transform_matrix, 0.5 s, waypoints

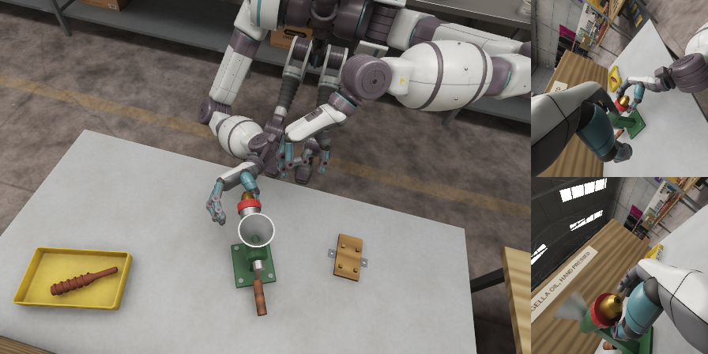R 856 -50 928, 89 46 0, 46 -88 10, 67, tips 13 13 152, 29 100 154, 6 100 155. L 742 78 1038, 40 20 -89, -43 90 1, 45, tips 21 -13 153, 21 -103 155, 9 -54 92. Base. Camera 1185 69 1659, -53 -10 -84, -29 96 7
right matrix: -0.050 0.459 0.887 0.856 0.085 -0.883 0.462 -0.050 0.995 0.098 0.005 0.928; gripper: 0.067; thumb: 0.013 0.013 0.152; index: 0.029 0.100 0.154; middle: 0.006 0.100 0.155
left matrix: -0.807 -0.433 0.401 0.742 -0.385 0.901 0.200 0.078 -0.448 0.007 -0.894 1.038; gripper: 0.045; thumb: 0.021 -0.013 0.153; index: 0.021 -0.103 0.155; middle: 0.009 -0.054 0.092
base: 0.000 0.000 0.000

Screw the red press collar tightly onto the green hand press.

right matrix: -0.050 0.458 0.888 0.841 0.084 -0.884 0.460 -0.027 0.995 0.097 0.006 0.950; gripper: 0.066; thumb: 0.024 0.014 0.154
left matrix: -0.807 -0.433 0.401 0.742 -0.384 0.901 0.200 0.078 -0.448 0.007 -0.894 1.038; index: 0.022 -0.104 0.154
base: 0.000 0.000 -0.001
